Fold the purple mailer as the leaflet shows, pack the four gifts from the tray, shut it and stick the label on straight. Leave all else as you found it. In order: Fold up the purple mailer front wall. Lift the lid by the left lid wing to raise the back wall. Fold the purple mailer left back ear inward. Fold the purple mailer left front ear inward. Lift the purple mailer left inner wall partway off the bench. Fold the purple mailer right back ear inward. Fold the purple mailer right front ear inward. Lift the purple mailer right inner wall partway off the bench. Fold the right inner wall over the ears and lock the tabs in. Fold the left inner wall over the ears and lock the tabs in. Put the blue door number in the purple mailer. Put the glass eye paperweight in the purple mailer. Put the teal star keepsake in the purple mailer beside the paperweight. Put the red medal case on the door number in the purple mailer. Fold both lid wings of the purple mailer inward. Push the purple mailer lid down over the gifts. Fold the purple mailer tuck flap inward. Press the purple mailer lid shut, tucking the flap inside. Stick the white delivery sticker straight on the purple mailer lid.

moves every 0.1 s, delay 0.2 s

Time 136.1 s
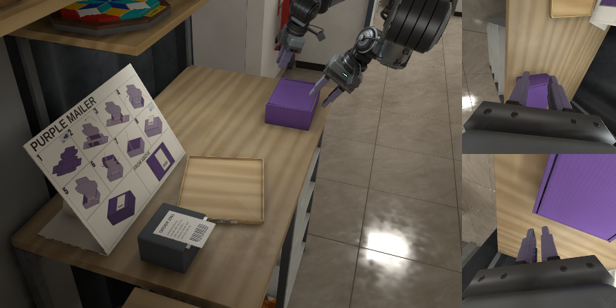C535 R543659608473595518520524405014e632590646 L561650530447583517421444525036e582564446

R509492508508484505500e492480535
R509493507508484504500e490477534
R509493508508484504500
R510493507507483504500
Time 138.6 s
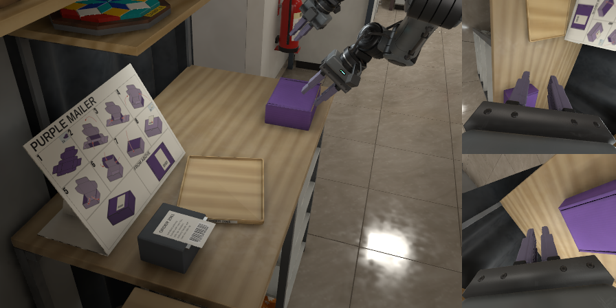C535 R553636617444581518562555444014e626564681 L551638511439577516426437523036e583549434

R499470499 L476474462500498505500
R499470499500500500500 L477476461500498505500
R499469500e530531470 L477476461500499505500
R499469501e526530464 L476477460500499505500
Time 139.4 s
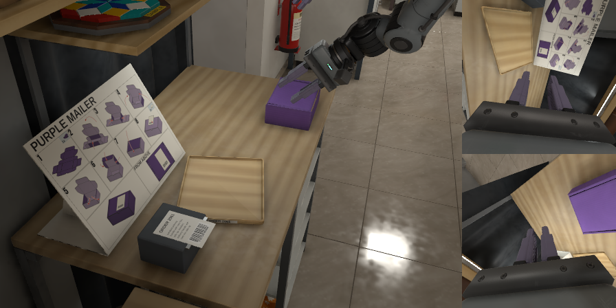C535 R553610616444581517562555444014e650586662 L529616474426566512437425520036e596510420

L474486458500498506500
L474488458500498506500e508493499
L474490457500498506500
L475491456499498506500
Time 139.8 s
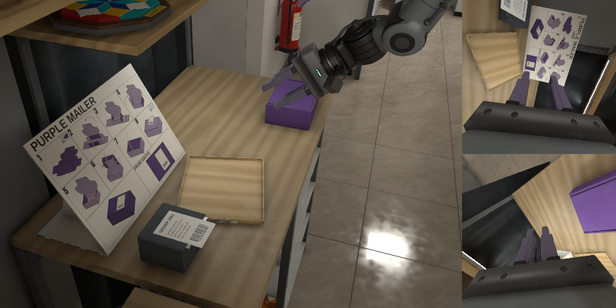C535 R553609617444581518562555444014e650585662 L519610458421560511442420519036e599503420

L475492457499499506500
L474493457500499506500
L474492457500498506500
L474492456500498506500
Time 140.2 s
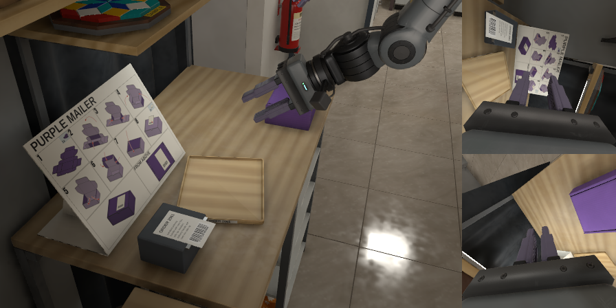C535 R553609617444581518562555444014e649585663 L508606438416553509449416518036e600503420

L476493460500498505500
L485495476
hold
R500500500 L501501500
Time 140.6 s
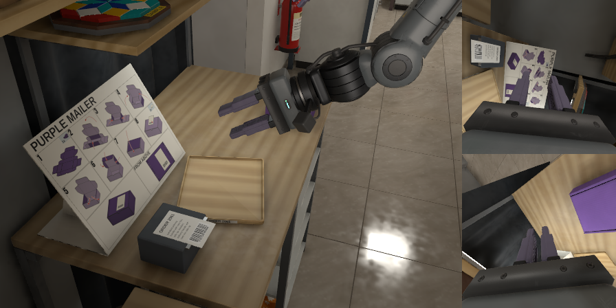C535 R553609617444581518562555444014e649585663 L497603420411546507456412517036e598506420

hold
L500500500500500501500
L500500500
R500501500 L500502500
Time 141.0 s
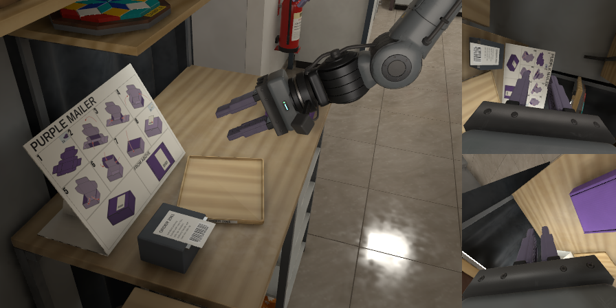C535 R553609617444581518562555444014e649585663 L497603419411546507456412517036e597507420

R500505500e501505500 L500505500e502505500
R500510500e501512499 L500510500e502510499
R501515500e501517498 L500515500e501515500
R500519500e500518501 L500519500e500519500
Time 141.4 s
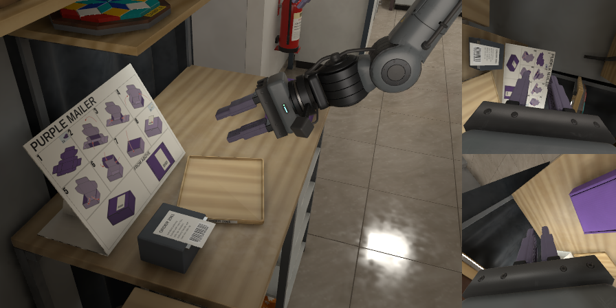C535 R553612617444581518562555444014e649587663 L497605419411545507457412517036e597510420

R500524500e498518505 L500524500e499523500
R500526500e497517506 L501527500e498524500
R500523500e499518503 L500523500e499522500
R500521500e501520499 L500519500e500519500
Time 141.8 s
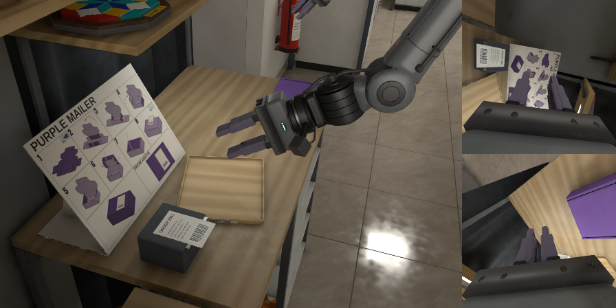C535 R553621617444581518562555444014e649593664 L497614419411545507456412517036e597517420

R500520499e501521499 L500519500e500519500
R500520500e501521499 L500520500e500520500
R500521500e500520500 L500521500e500521500
R500520500e501521499 L500520500e501520500
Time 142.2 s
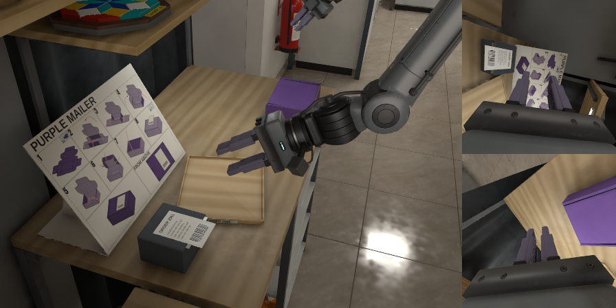C535 R553631617444581518562555444014e648604665 L497625419411545507456412517036e597529420

R500519500e501521499 L500519500e501520500
R500521500e501521500 L500520500e500520500
R500521500e500521499 L500521500e500520500
R500520500e500521499 L500520500e500520500
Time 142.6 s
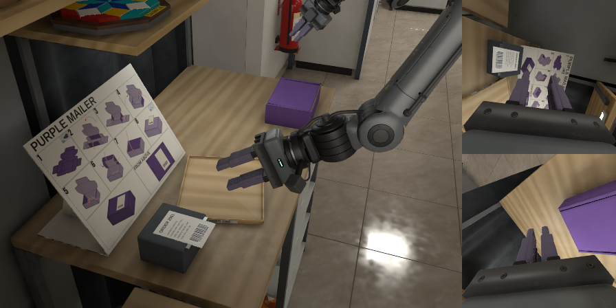C535 R553640617444581518562555444014e649613665 L497634419411545507457412517036e597538420

R500521499e500520501 L500521500e500520500
R500521500e500521500 L500522500e500521500
R500520501e501521499 L500520500e501520500
R500520500e501521499 L500519500e501519500
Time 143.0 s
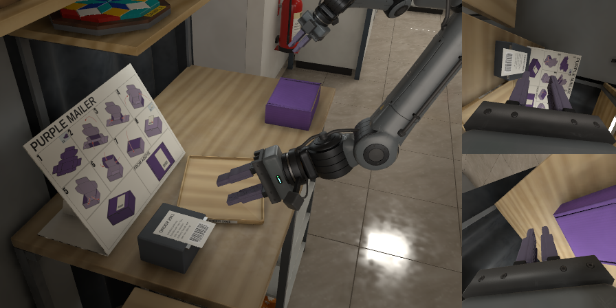C535 R553649617444581518562555444014e648620665 L497642419411545507456412517036e597545420

R500520499e501521499 L500520500e500520500
R500519500e502522497 L500519500e501519500
R500515500e504525492 L500515500e503516499
R500509500e503518494 L500509499e503510499
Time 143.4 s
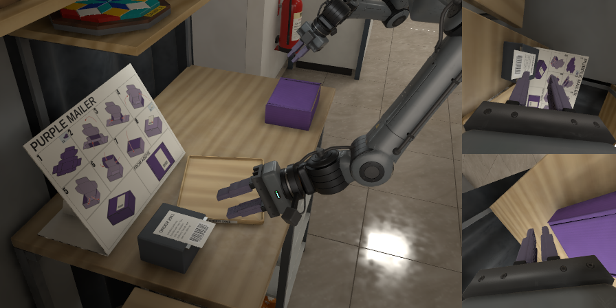C535 R553659617444581518562555444014e649632664 L497652419411545507457412517036e597556420

Re501506498 L500503499
hold
hold
R500501500
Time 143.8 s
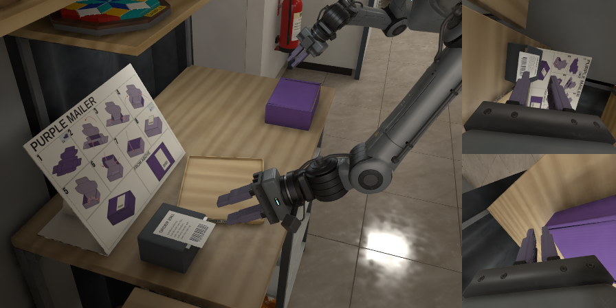C535 R553661617444581518562555444014e650637662 L497654419411545507457411517036e598559420

L500501500
L499503500500500501500
L499514497503499509500
L499527494507498518500
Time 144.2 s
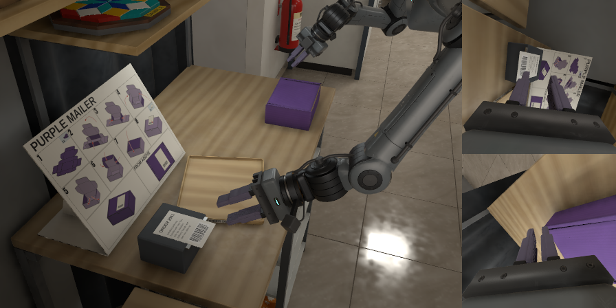C535 R553661617444581518562555444014e649637662 L497655419411545507457411517036e597559420

L500531496508499521500
L499527499508499520500
L494523502507499518500
L485519506506500516500
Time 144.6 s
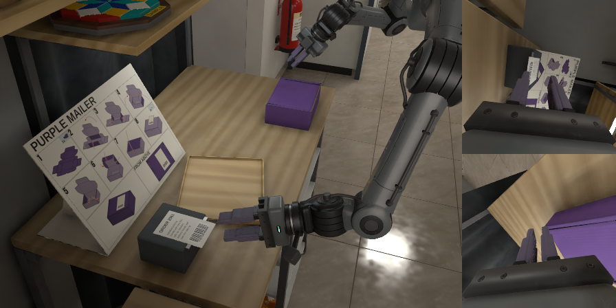C535 R553661617444581518562555444014e649637662 L496665417403521509480402508036e588579424

L480514509504500511500e502558532
L480507508502499505500e502530519
L485501503e498510508
L492499500
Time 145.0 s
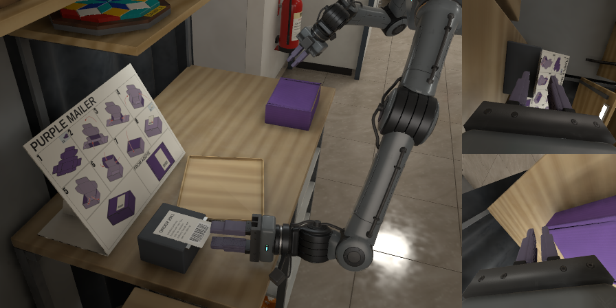C535 R553661617444581518562555444014e649637662 L489673420400501510499400500036e586608438

L498501500500500500494
hold
hold
hold
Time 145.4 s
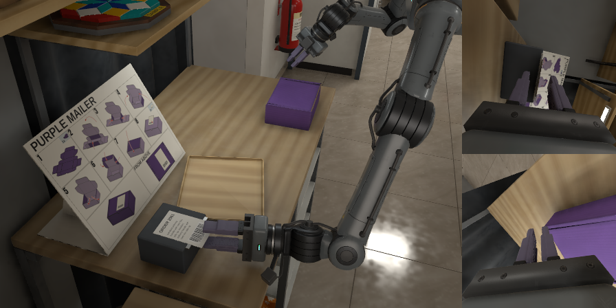C535 R553661617444581518562555444014e649637662 L486673421400500509500400500036e585611440

L500499500500500500494
L500500500500500500494
L500500500500500500494
L500500500500500500494
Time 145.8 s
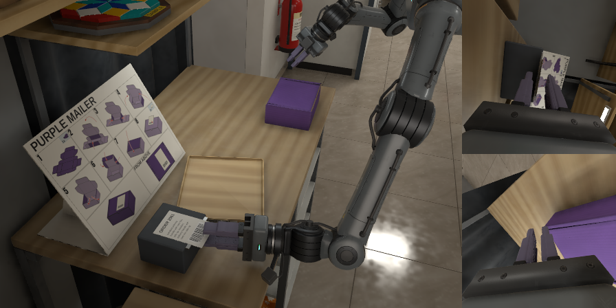C535 R553661617444581518562555444014e649637662 L486672421400500509500400500024e585611440

L500500500500500500494
L500500500500500500494
L500500500500500500495
L500500500500500500496
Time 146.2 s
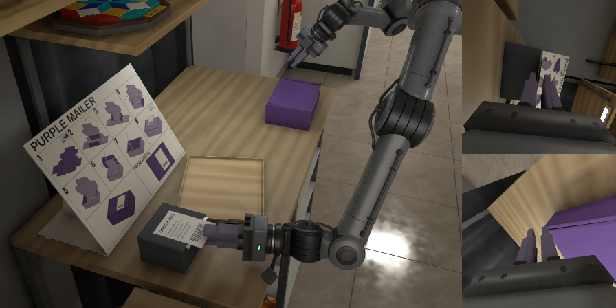C535 R553661617444581518562555444014e649637662 L486672421400500509500400500012e585611440

L500500500500500500497
hold
hold
hold
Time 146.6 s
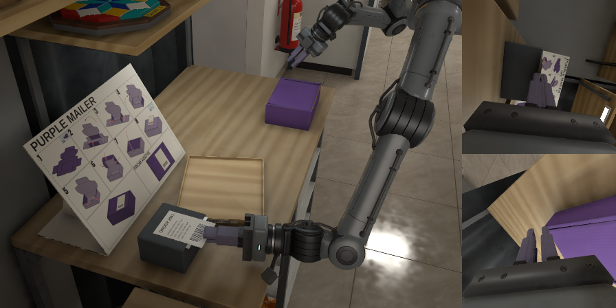C535 R553661617444581518562555444014e649637662 L486672421400500509500400500001e585611440

L501491500
L502480499
L504468497499500497500
L507461499498500495500
L510459506498500495500
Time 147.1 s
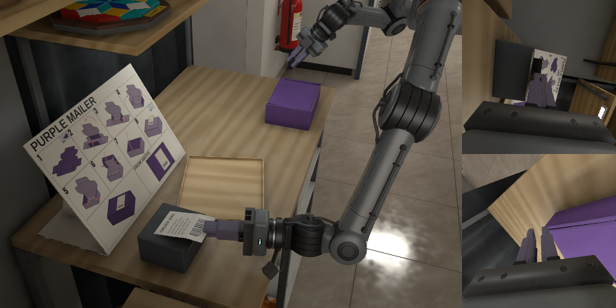C535 R553661617444581518562555444014e649637662 L487667421400501509499400500001e585605436

L514465518498500495500
L518478531
L520490540
L521497544500500499500
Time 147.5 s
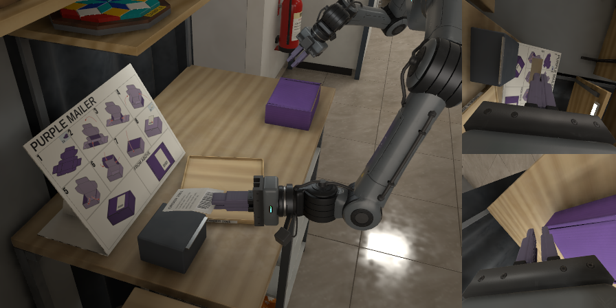C535 R553661617444581518562555444014e649637662 L492650425401509507492400503001e589579424

L520499544
L520500543
L518500540500500500500
L511500525
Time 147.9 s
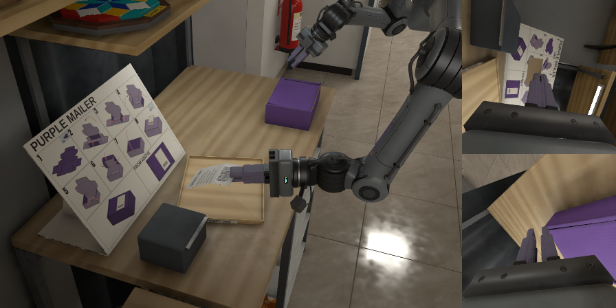C535 R553661617444581518562555444014e649637662 L501649445401510507490401503001e591574422

hold
L500500500
hold
L501501504500501500500
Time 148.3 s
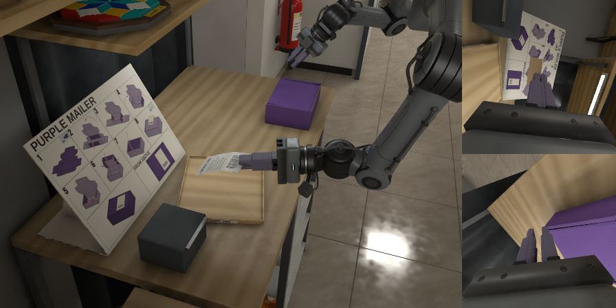C535 R553661617444581518562555444014e649637662 L505649453401510507490401503001e590576423

L505501523500502500500
L509502543500503500500
L510502551500503499500
L510502552500503499500e492520508
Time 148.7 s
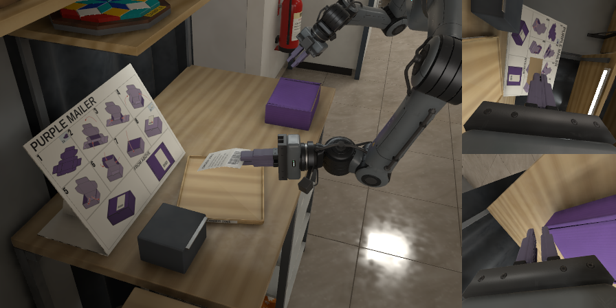C535 R553661616444581518562555444014e649637662 L507649463401510510490401504001e589579424

L510502552499503500500e489524511
L511502553499504500500e494527511
L511502552500504500500e500530511
L512502551500504500500e506534512
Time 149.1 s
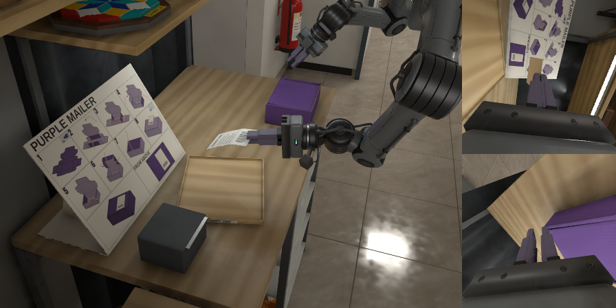C535 R553661617444581518562555444014e649637662 L511650484402511514489401505001e586586427

L511502552500503499500e510537514
L511502552500503499500e514540517
L511502552500504500500e517541520
L512502552500504500500e519541523
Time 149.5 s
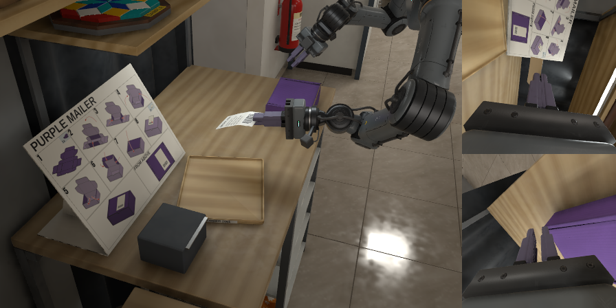C535 R553661617444581518562555444014e649637662 L516651507402512518488401506001e588601432

L511502552500504500500e520541527
L511502552500504500500e517538531
L511502551500503499500
L511502551500503499500
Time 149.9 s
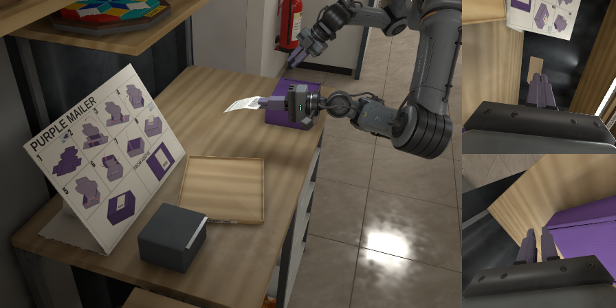C535 R553661617444581518562555444014e649637662 L520652531404512524489401506001e597620443

L511502552500504500500
L511502549499504500500
L507501530
L502500509
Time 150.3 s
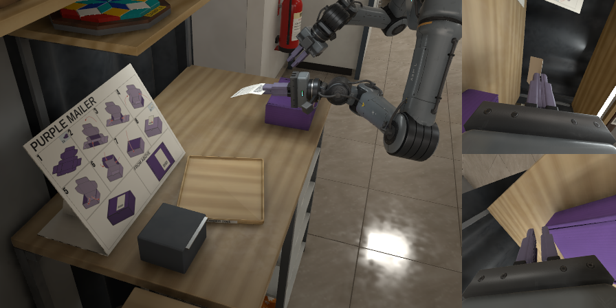C535 R553661617444581518562555444014e649637662 L526653556405513529488401508001e601637464

hold
hold
hold
hold
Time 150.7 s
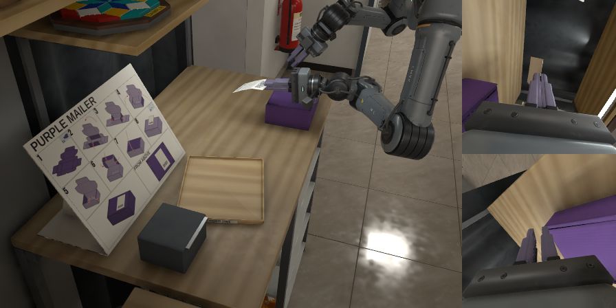C535 R553661616444581518562555444014e649637662 L526653558405514529488401508001e601638466

R500498500e501498500 L500498500
R500492500e501492500 L500492500e497491500
R500485500e500484500 L500484500e497483499
R499478500e501481498 L499478500e499479499
